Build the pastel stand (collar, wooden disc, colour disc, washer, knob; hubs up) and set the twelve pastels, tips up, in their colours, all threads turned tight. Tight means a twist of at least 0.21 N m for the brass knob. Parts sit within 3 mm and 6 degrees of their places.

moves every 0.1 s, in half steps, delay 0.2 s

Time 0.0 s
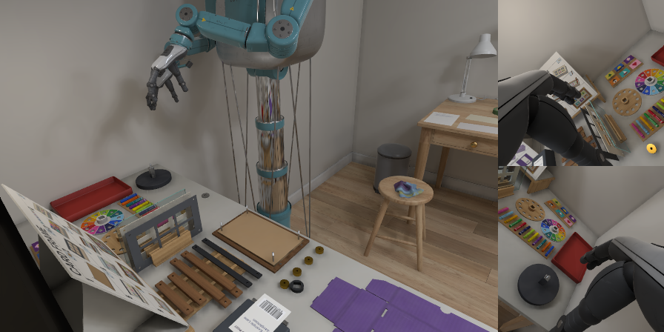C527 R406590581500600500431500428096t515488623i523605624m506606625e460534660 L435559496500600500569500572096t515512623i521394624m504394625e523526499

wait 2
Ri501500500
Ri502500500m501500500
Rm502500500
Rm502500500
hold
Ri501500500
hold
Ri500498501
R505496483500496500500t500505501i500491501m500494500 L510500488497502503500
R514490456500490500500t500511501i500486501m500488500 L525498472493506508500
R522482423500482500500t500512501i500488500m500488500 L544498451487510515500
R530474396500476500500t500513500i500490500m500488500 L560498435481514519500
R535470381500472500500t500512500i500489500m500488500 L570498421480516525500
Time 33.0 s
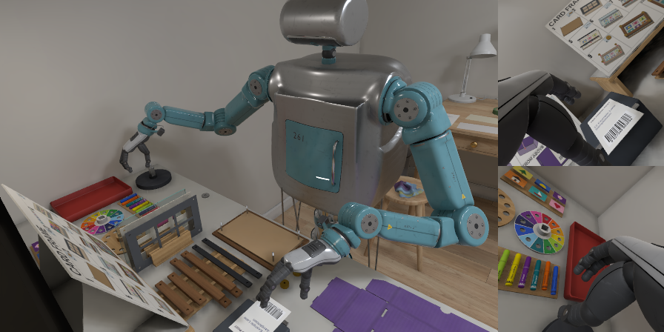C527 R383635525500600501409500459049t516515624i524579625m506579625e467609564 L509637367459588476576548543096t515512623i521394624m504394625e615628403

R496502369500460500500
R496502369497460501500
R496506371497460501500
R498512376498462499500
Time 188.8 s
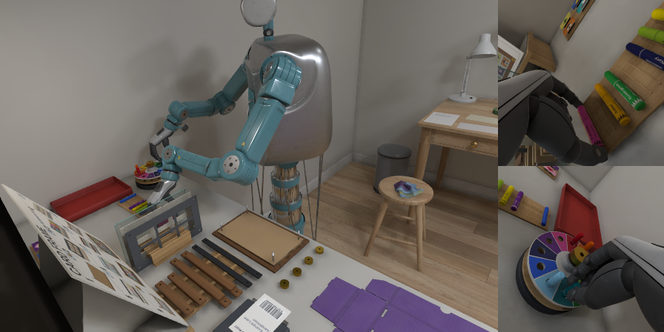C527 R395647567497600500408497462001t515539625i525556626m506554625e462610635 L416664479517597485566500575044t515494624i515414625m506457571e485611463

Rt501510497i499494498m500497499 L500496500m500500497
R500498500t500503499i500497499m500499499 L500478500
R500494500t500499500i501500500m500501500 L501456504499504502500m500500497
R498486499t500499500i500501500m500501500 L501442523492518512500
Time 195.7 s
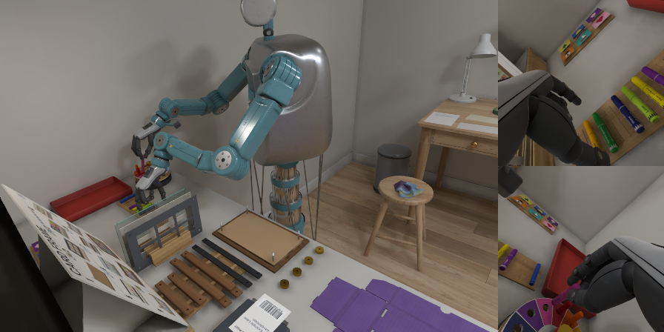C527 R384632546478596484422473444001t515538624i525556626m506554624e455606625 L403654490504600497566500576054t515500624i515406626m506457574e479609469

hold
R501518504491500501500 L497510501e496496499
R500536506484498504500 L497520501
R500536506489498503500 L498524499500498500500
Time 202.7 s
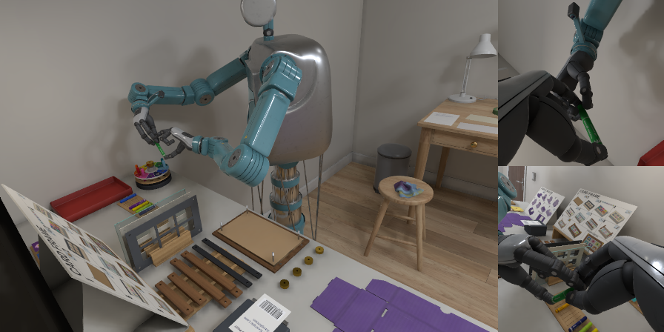C527 R407608523544585471482477404004t515536624i524555625m507556625e442587603 L412614520412547505544585471043t516492625i516412625m507455563e492599443

Rt500507498 Lt499487499
hold
hold
R497502501 Lt500494500i500507500
R494504500 L498502499t501500500i500501500
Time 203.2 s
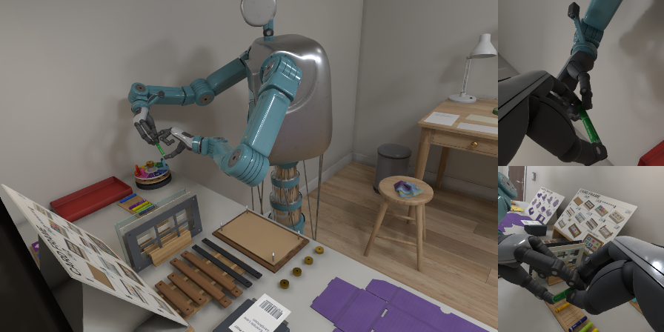C527 R407608523544585471482477404003t515537624i524554625m507556625e442587603 L412614520412547505544585471043t516492625i516412625m507455563e492599443

R491504501 Lt501501500i500499500
R489504501t501509497i498495498m499496498 L502498501t500502500i500498500
R478512504500502500500t501508498i499495499 L519488500t500502500i500498500
R468518509501508503500e492484504 L532482497503498497500t500503500i500498500
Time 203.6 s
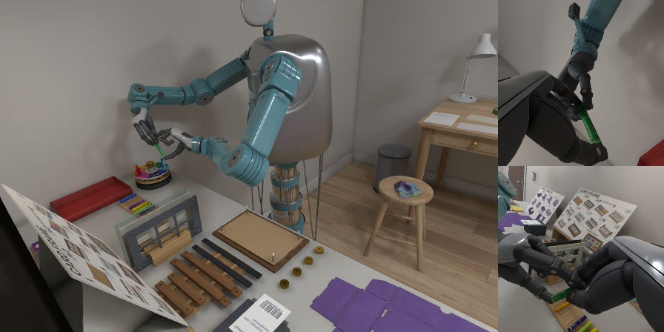C527 R406608523544585471482477404003t515537624i524554625m507555625e442586602 L412614520412547505544585471046t516493624i516411625m507455563e492599443

R471518527504524508500t501507498e499516552 L523482499509490486500t500506500i500496500m500501504
R482516545507540513500e513548594 L504486501515480473500m500500506e478506516
R492518560505554516500e530568614 L465490504524472461500t499504500m500500506
R496516568507564519500t501509497e543566612 L430492502534466456500m500500506
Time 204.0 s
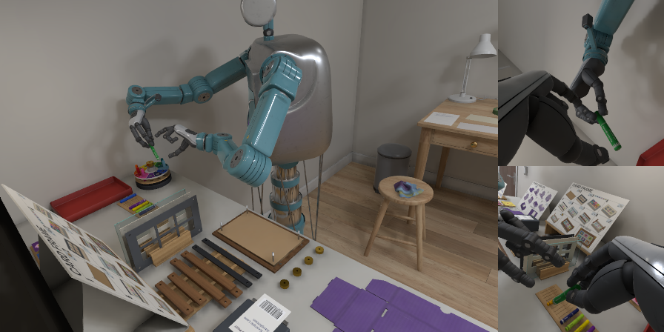C527 R400611526539587469475478406003t515537624i525554626m506555625e441585605 L416611520414551504548584475050t516497625i516408625m507456564e494599442

R497516570511568520500t501510497i498495498m500495498e549556599 L404494498541462456500m500501505
R497514572511572518500t501511497i498494498 L394496497545460455500
R497516572514574517500 L390496497550460459500m500500502
R495516572516574515500 L389496495555460463500
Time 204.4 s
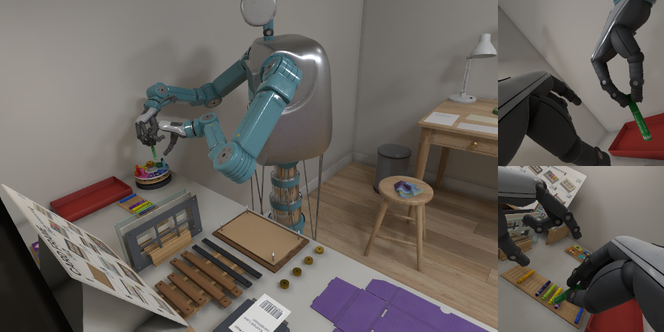C527 R398615539513592464440478423002t515537624i524554626m506555625e450598628 L405610520432573500573568506055t515501625i516406625m507456572e482600452

R491516570519574514500 L392506492558460470500e445488571
R490516568521572513500 L394520490560460475500e454486567
R491516562520568510500 L413556492554464481500e475502561
R491516556519562508500 L439596494544470486500e497520549
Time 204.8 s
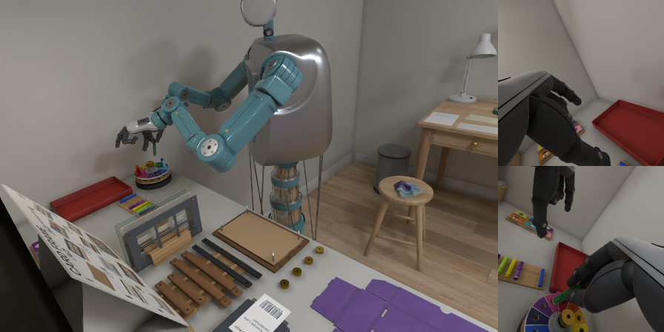C527 R396619555485596475411476461002t515537624i524554626m506555625e458606636 L383611520453587515580535548055t515501625i516406625m507457574e468599468

R493528544515550505500 L468622494531478493500e514532536
R495540530511536504500 L487628496520486498500e524536524
R497548516508520500500t500507497i498495498m500496498 L497618497512492502500e525532520
R498546508t500506498 L501604496508494502500e521526519
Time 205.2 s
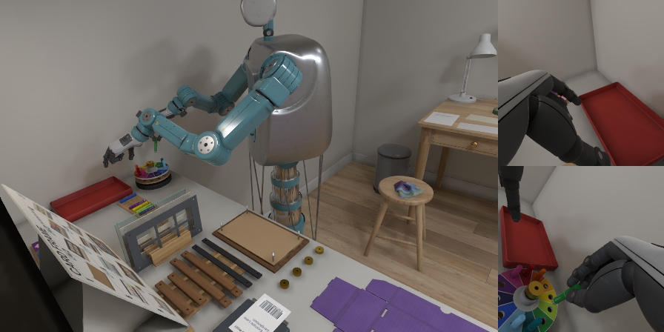C527 R394623568473596496404473499002t515537624i524554626m506555625e461610631 L369628520459584534570506571055t515501625i516406625m507456574e466602479

R499530502 L501582498506496502500
Rt501507498i499496499 L501566498
R500502500 L501540498502498501500
hold
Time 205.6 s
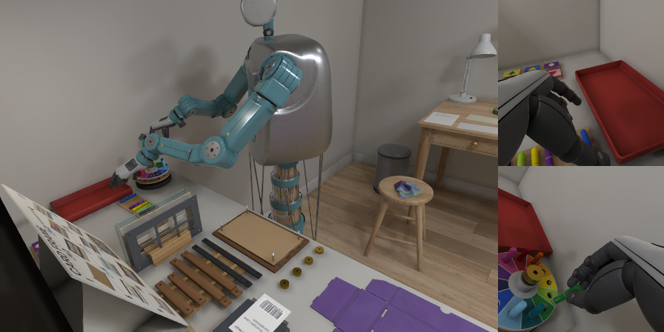C527 R394632570473596502404473507003t515536624i524554626m507555625e464612630 L369649520457582538566501575055t515501625i516406625m507456574e470607484

L500502500
hold
hold
R500520500494498505500 L500510500
R500536500491498508500 L502520501
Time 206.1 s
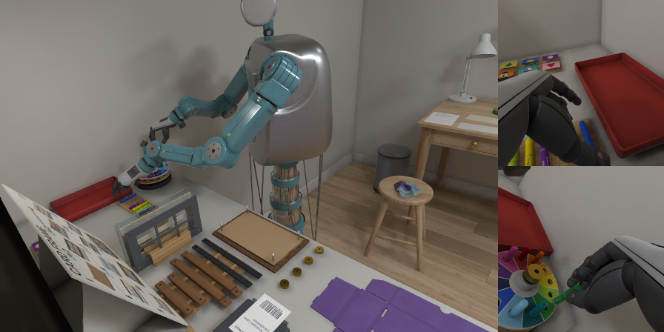C527 R394632570473596502404473506003t515536624i524554626m507555625e464612630 L369654520456581538566500575055t515501625i516406625m507456574e471608485

R502536501494498506500 L502526501
R500520500 L502524501500498500500
R503510499 L500524500
R504504499499500497500 L500520500
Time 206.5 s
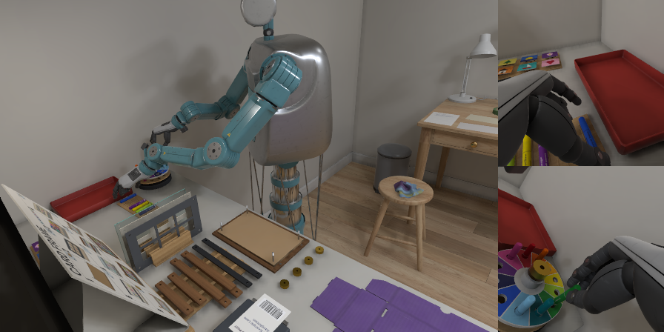C527 R393637570469595498405469507003t515536624i524554626m507555625e468614632 L369658520456581538566500575055t515501625i516406625m507456574e471609487

R496502501498500485500 L500518500
R483500501500500473500 L502516501
R473500500499500464500 L500514500
R475502501499500464500 L500510500
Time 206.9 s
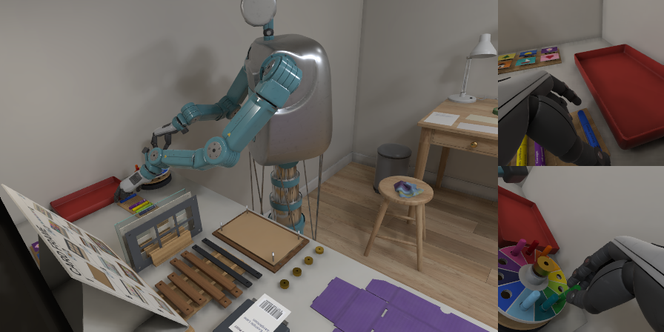C527 R394639570473596497404473507003t515536624i524554626m507555625e467614632 L369662520456581538565500576055t515501625i516406625m507456574e471609489

R483500501499500477500 L500506500
R494498500499500491500 L500502500
hold
hold
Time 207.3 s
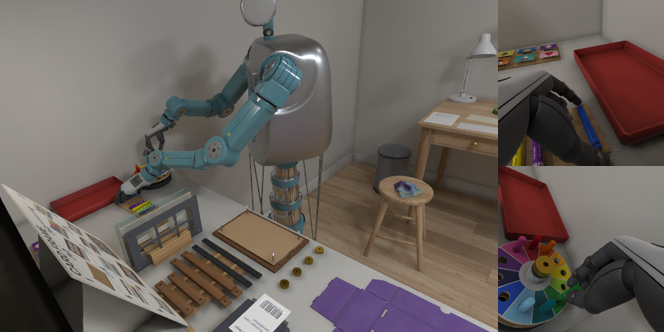C527 R390639570495600496400495507003t515536624i524554626m507555625e460610627 L369664520456581538565500576055t515501625i516406625m507456574e471609490

hold
R500508500 Lt500496500i500505500
R500516500501500498500
R500522500 Lt500496500i500505500
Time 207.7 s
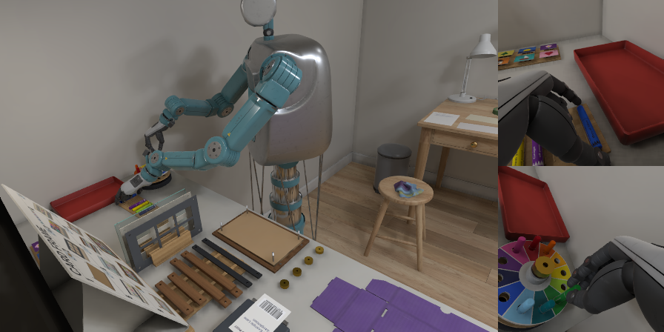C527 R390639570495600496400496507003t515536624i524554626m507555625e460610627 L369664520456581538565500576055t515501625i516406625m507456574e471609490

R500522500 Lt500496500i500505500
R497522501501500503500 Lt500496500i500505500
R496520501502500507500 Lt500496500i499500500
R496516499 Lt500498500i500503500
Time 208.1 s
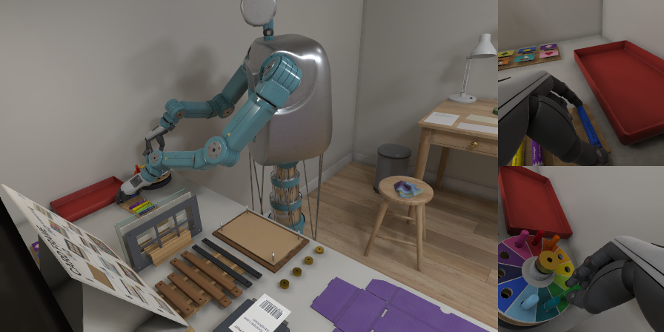C527 R390643570496600496400496507003t515536624i524554626m507555625e461611627 L369664520456581538565500576047t515496625i516412625m507456574e471609490

R498514499 Lt500494500i500507500m500500499
Lt500490500i501513500m500500497
Lt500489500
Lt501487500i501513500m500500497
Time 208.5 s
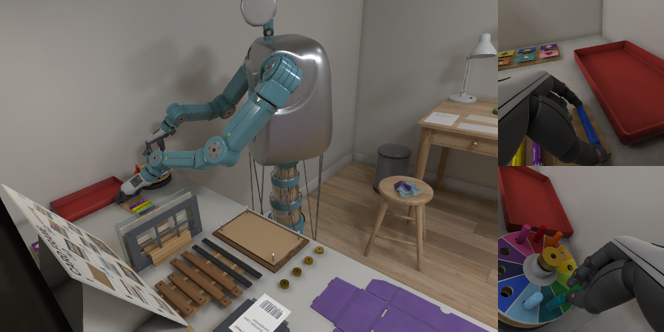C527 R389647570493600497400494507003t515536624i524554626m507555625e462612627 L369664520456581538565500576045t515495624i515413625m507456573e471609490

Rt500507498i499496498m499497499 Lm500500497
Lm500500497
R500500500t500504499i500498499m500499499 L500488500m500500497
R500496500t501500500i500500501m501500500 L500468500
R500490500t500499500i500501500m501501500 L500442500498502499500m500500497e496494474
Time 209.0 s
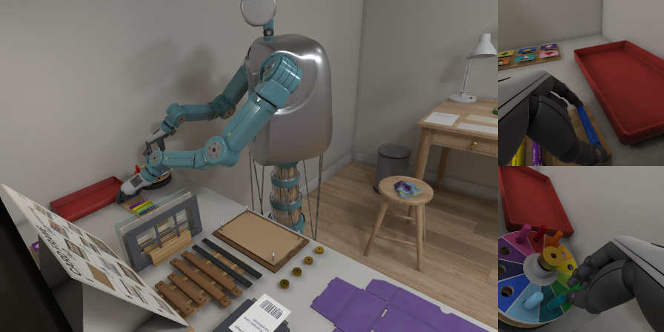C527 R389647570493600497400494507003t515537624i524554625m506555625e462612627 L369664520456581538565500576044t515494625i516414626m507456568e471609490

R500482500t500498500i499501500m500501500 L499420502494504498500e491488468
R500470500t500498500i499502500m500502500 L497398501492506500500m500500497e487482467
R500458500t500497500i500503500m500503500 L497380501489508501500e482476469
R502448492496490501500t500492500i501515500m500510500 L504370501485510502500e480468471
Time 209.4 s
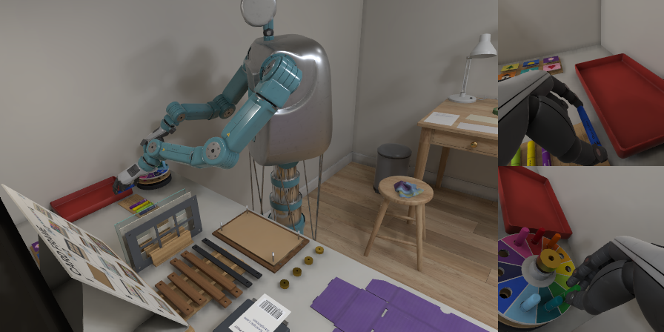C527 R389644570493600497400494507006t515534624i524555626m507557625e462612627 L369651520457582537566502575044t515494625i516414626m507456565e470608485

R508440475492474500500i500511499 L510366501480512504500m500499499e477464472
R511434457485454500500t500495500i500507499m500506500 L528376504470520508500e486468464
R515434444481440500500t500499500 L555398506456528514500e500480452
R518434436477432499500 L580432506446536519500e519492437
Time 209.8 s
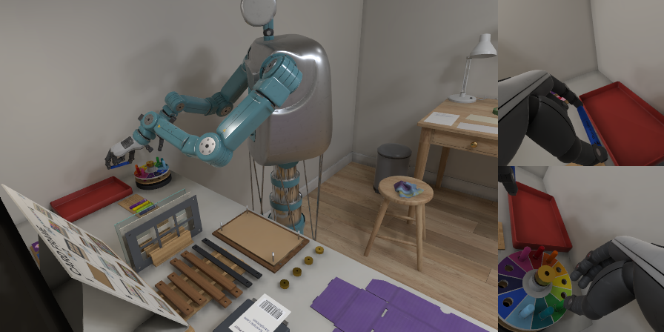C527 R390633566494599492400493495024t515527624i524567626m507566625e459609628 L371624520457585529572513568044t515494625i516414626m507456563e466602479

R519432433475428499500 L596470507442540524500e539504428
R515432431474426496500 L603496505442540530500e555510425
R515432431475426492500 L606506503445540537500e565510424
R513434431478428489500 L603510505450540541500e572506424
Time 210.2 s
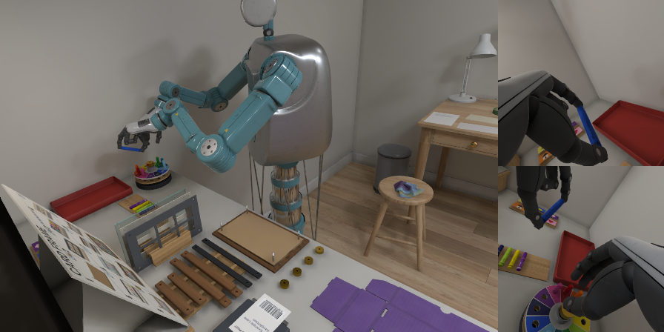C527 R394619553502597475415489449024t515527624i524567625m507566625e455604631 L387611520448585508581546537045t515494625i516414626m507455563e470600467

R513434431479430487500 L599510503455540545500e577500427
R514440433481434488500 L585508501462538543500e572496436
R515448438483438488500 L568508502469534539500e560490447
R518466443485448489500 L539512504475528532500
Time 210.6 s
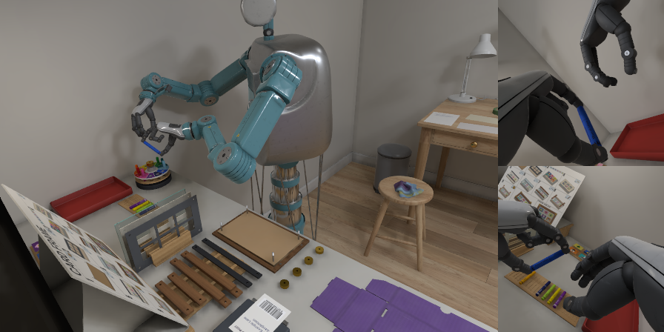C527 R397605538525591467449484415024t515527624i524567625m507566625e445593622 L407612520425566499566575495045t515494625i516414626m507455563e483601451

R522488450488460490500 L506514502484520526500
R524516461494474494500 L487514500491514516500
R525536474 L489508501
R522542484
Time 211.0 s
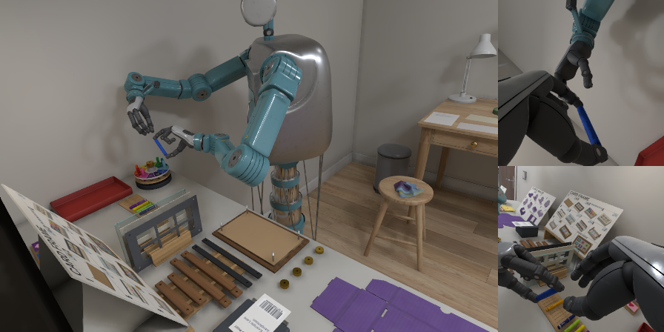C527 R402599527543585470479477405024t515527624i524567625m507566625e440582606 L413613520413548504545585472045t515494625i516414626m507455563e492599443

R518538491
R513524493
R505512497
hold
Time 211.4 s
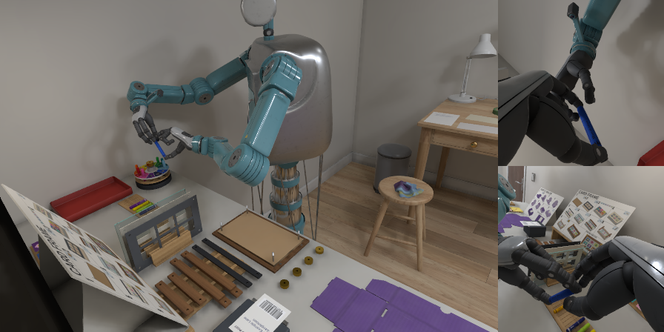C527 R406607523544585471482477404024t515527624i524567625m507566625e442586603 L412614520412547506544585471045t515494625i516414626m507455563e492599443

hold
R500500500
Rt500503500i500498500m500497500
Rt500506500i500496500m500495500
Ri500496500m500495500
Rt500505500i500495500m500495500
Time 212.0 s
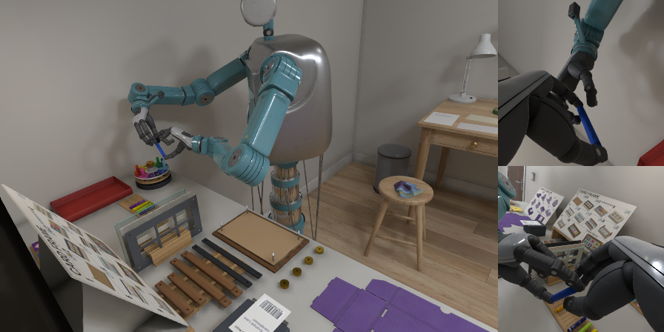C527 R407608523544585471481477404023t515528624i524566625m507566625e443587603 L412614520412547506544585471045t515494625i516414626m507455563e492599443

Rt500505500i500495500m500495500
Rt500504500i500495500m500495500
Rt500505500i500495500m500495500
Rt500505500i500495500m500494500
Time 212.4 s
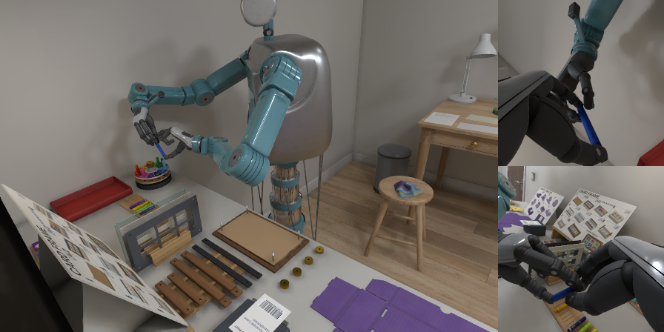C527 R407608523544585471481477404010t515534625i524561625m507559625e443587603 L412614520412547506544585471045t515494625i516414626m507455563e492599443

Rt500500499m500499500
Rt501505498i499498499m499498498
Rt501510496i499497498m499496497
Rt501512496
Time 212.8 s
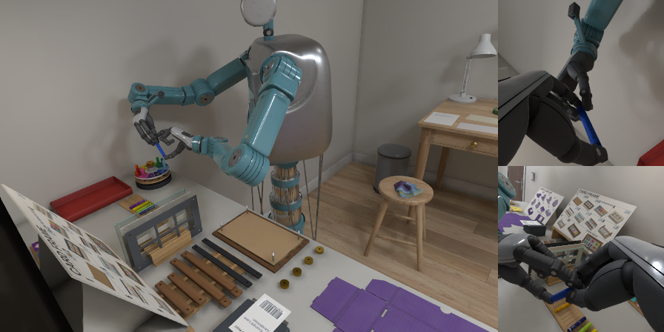C527 R407608523544585471481477404005t515536625i524556626m507556626e443587603 L412614520412547506544585471045t515494625i516414626m507455563e492599443

Rt501509498
Rt501508498
hold
hold
R498500499 L498502499t500494500i500506500
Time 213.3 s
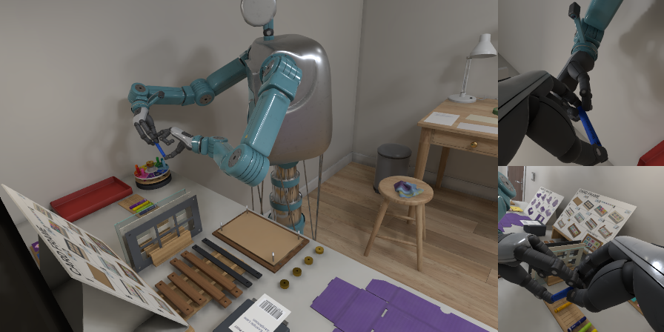C527 R407608523544585471481477404003t515538624i524557625m506555625e443587603 L412613520412547506544585471045t515494625i516414626m507455563e492599443

R494502500 L496502501t500501500i500501500
R492504500 Li500499500
R489506501 L502498501t500502500i500499500
R480512502 L520490498t500502500i500498500
R471518506501504503500e490478499 L533486495501496498500t500503500i500497500
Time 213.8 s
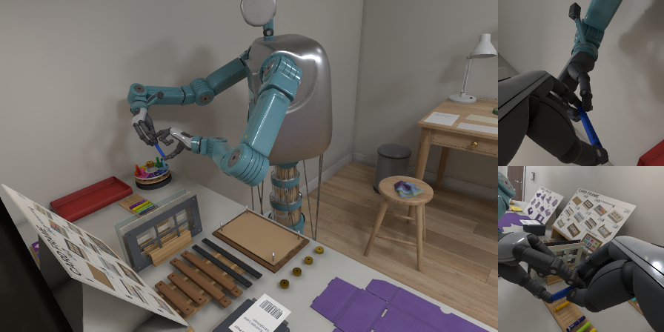C527 R405608523544585471481477404003t515538624i524557625m506555625e442586602 L411614520412547505544585471047t515496624i515413626m507455563e492599443

R476518518504518508500 L520500489504484487500t500504500i500494500m500501504
R487518534504532514500 L498518485508474475500m500501507
R500518546505542518500 L479532481511464466500m500502507
R507518552508550521500 L468544475512456460500m500500506e465526546
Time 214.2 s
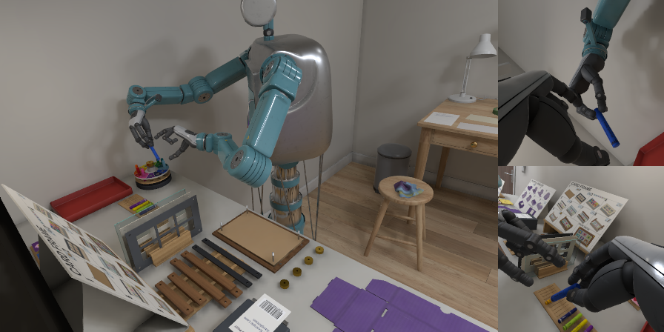C527 R400612525538587469474478406003t515538624i524557625m506555625e441584604 L416613518415553500551583476052t515499625i515408626m507456565e494599443

R510520555509558524500t500509497i498494498e546562594 L463554470516452455500i500499500m500500504e458526554
R511522558511562524500t500510497e554556577 L458558466521448452500m500499503e458524560
R511520558513564525500t500510496m500496498e552548556 L455560463525446451500e462522563
R510518555518564522500t500511496i499493498 L455560461531444455500e462518562
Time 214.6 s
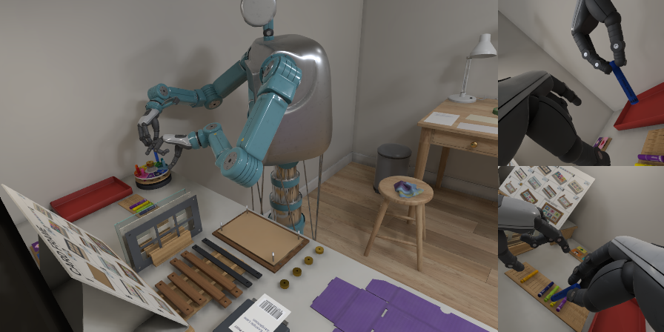C527 R401616537511593466444477420002t515538624i524557625m506555625e449598624 L410624512437576484577564504054t515500625i515406626m507457573e488604451

R507518552519560520500 L456562459534444458500e466514556
R504520547517556518500t501510497 L456562459536446463500e471508552
R503528539515546513500 L459560462537452469500e476504545
R502538526510532509500 L466556467533458475500e478500537
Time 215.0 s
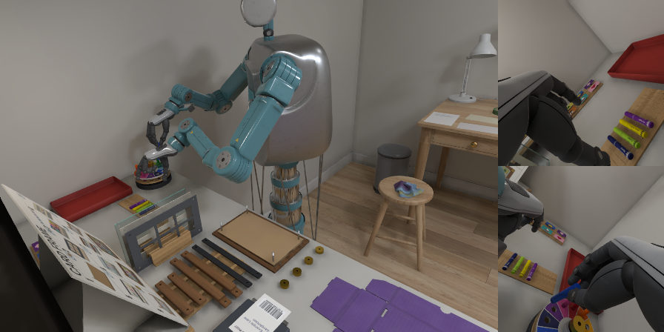C527 R402621549483596479419474448002t514539624i524556625m506555625e459607632 L401638504473595485582531548054t515500625i515406626m507456574e481608464

R502546513507518504500 L473554473527466481500e482500530
R500546506 L481552481519474487500
R499534502 L489542488511484493500
R500518500 L495520494
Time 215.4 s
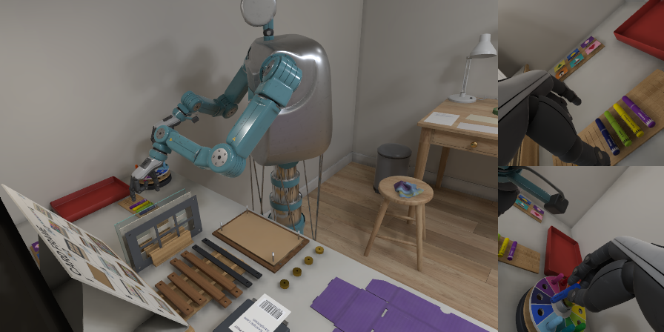C527 R402629554475596489411472464002t514539624i524556625m506555625e465613631 L395650499492600502568504574054t515500625i515406626m507456574e476609472

hold
hold
hold
R503518503498500506500 L500512500500502500500
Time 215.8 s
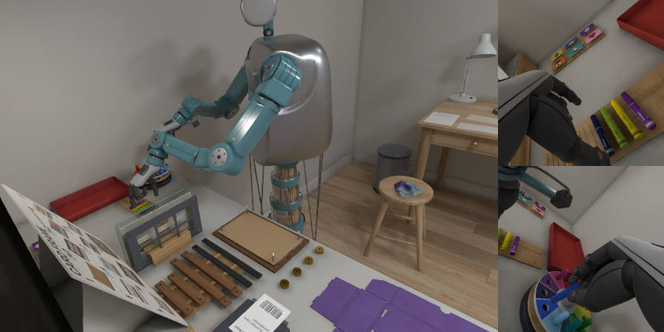C527 R402632554475596490411473464002t514539624i524556625m506555625e466614631 L395654498494600505564500577054t515500625i515406626m507456574e475609475

R505534504497500510500 L502522501501504498500
R505534504 L502528501501506498500
R501520503 L500524500
R502510501 L501522498
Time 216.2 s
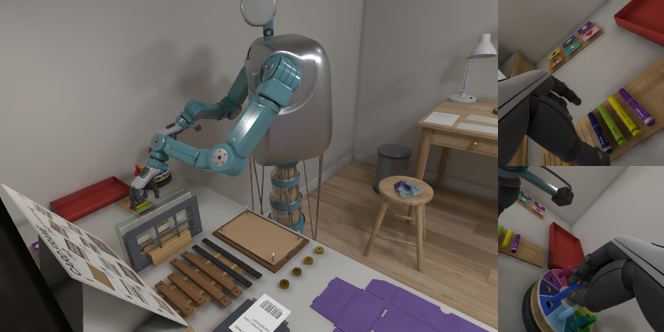C527 R403636554471595489412469464002t514539624i524556625m506555625e469616632 L395657498495600505565500576054t515500625i515406626m507456574e476610475

R504506501 L500520500
R496502499505500489500 L499518502
R483500495510500476500 L500516500
R474500490514500467500 L500514500
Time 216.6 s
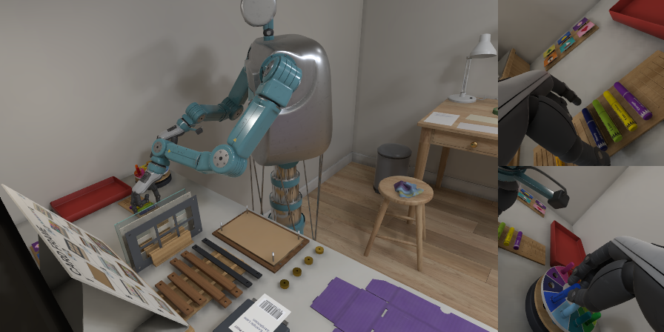C527 R403639555471595489412469464002t514539624i524556625m506555625e471616633 L395661498495600505566500575054t515500625i515406626m507456574e477611475

R476500489515500465500t502510496i498493497 L500512500
R486498491509500478500
hold
Rt502509497i498494498m500497499
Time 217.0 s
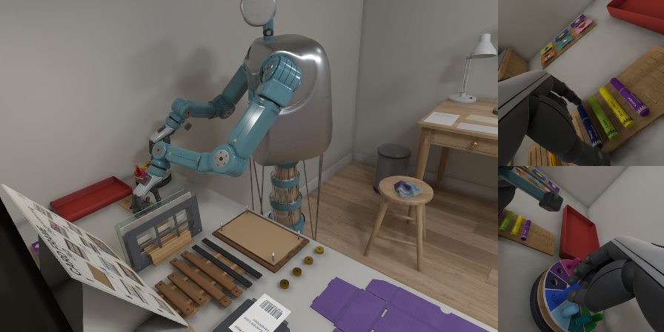C527 R399639553493600498408493462002t514539624i524556625m506555625e462612626 L395664498495600505566499575054t515500625i515406626m507456574e477611476

R500498500500500500500t502507498i498495498
R500500500m500498500
hold
Lt500498500i500502500
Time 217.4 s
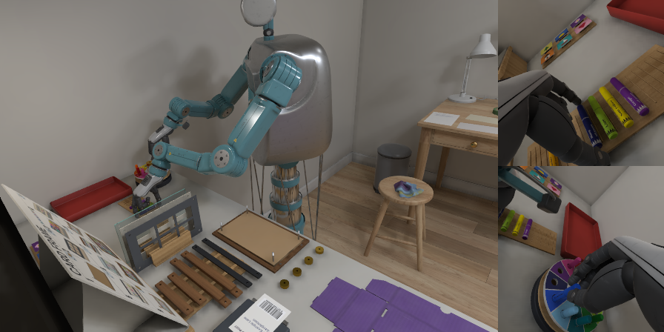C527 R399639553495600498408495462002t515538624i524556625m506555625e460610624 L395664498495600505566499575054t515500625i515406626m507456574e477611476

R500508500 Lt500496500i500504500
R500516500501500498500 Lt500496500i500504500
R500522500 Lt500496500i500504500
R500522500 Lt500496500i500504500
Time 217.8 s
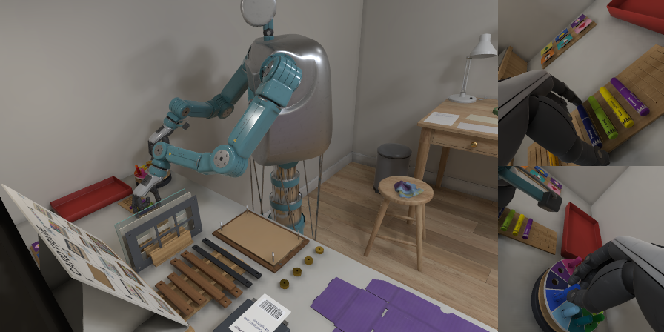C527 R399640553495600498408495462003t515538624i524556625m506555625e460611624 L395664498495600505566499575051t515498625i515408626m507456574e477611476

R498522499503500499500 Lt500496500i500504500
R496520499507500498500 Lt500496500i500504500
R497516497 Lt500498500i500502500
R498512499 Lt500494500i500506500m500500499
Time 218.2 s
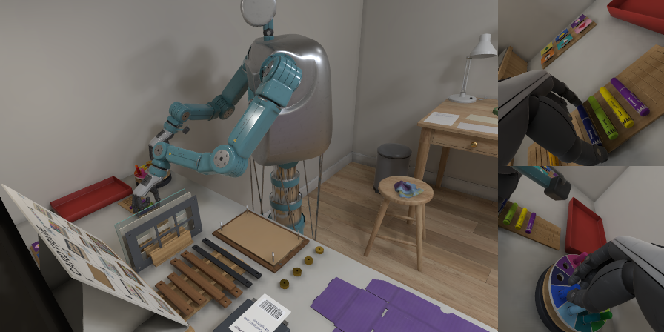C527 R399644553496600500407497462003t515538624i524556625m506555625e461611624 L395664498495600505566500575046t515494624i515412625m507456574e477611476

R500508500 Lt500489500i500511500m500500497
Lt500488500i500512500
Lt501487500i501513500m500500497
Lm500500497
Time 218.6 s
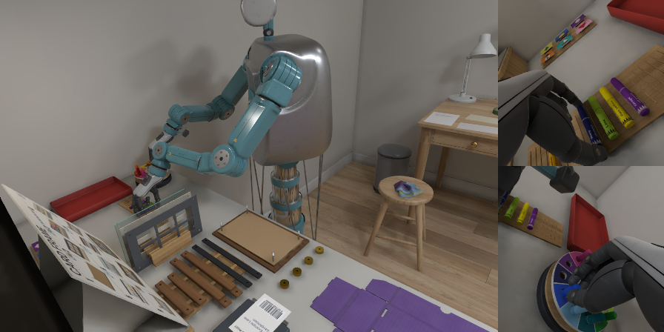C527 R398647553496600502407497462003t515538624i524556625m506555625e461611623 L395664498495600505566500575044t515493624i515413625m507456572e477611476

Lm500500497
R500498500t500504499i499497499m500499499 L500490500m500500497
R500496500t500499500i500499500m500499500 L500470500
R500490500i500501500m500501500 L505450506494508506500m500500497
R500482500t500499500i500502500m500502500 L516438517483524516500e510496468
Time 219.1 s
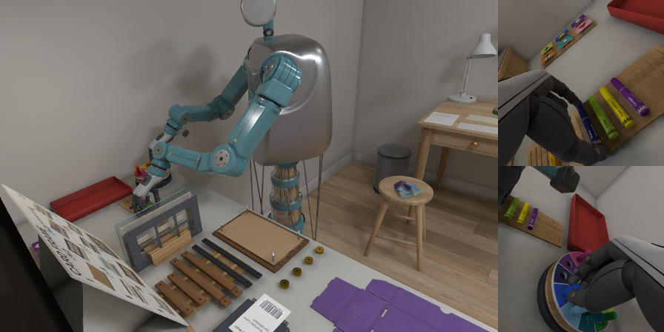C527 R398646553497600502407497462003t515538624i524557625m506555625e461612623 L395663498495600505566499575043t515493625i515413625m507456568e477611476

R500470500t500498500i500503500m500503500 L527432529470538522500m500500497
R500460500t500497500i500503500m500504500 L532428537464546529500
R500448494496492499500t500492500i500508500m500511500e479480506 L538428541463550532500
R501436484489478496500i500506500m500509500 L540428541464552537500m500499499
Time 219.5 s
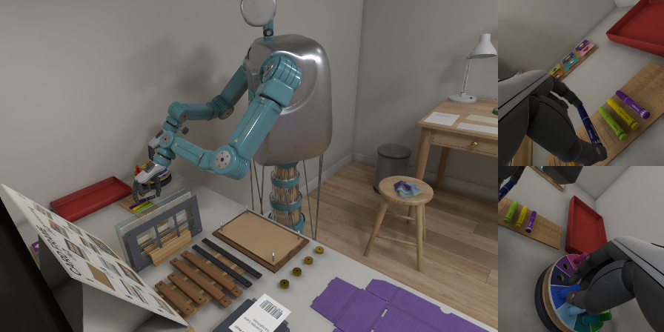C527 R399643553497600502407497462007t515536624i524559625m506557625e460611623 L397651500485599495576515563043t515493625i515413625m507456565e479610470

R500426473481464494500 L540428541464552541500
R502422461473450492500 L542428540469554545500e528480442
R501418454470440489500i500501500 L541430538475554547500e532474439
R501416450469436486500 L537434535479552548500e533472439
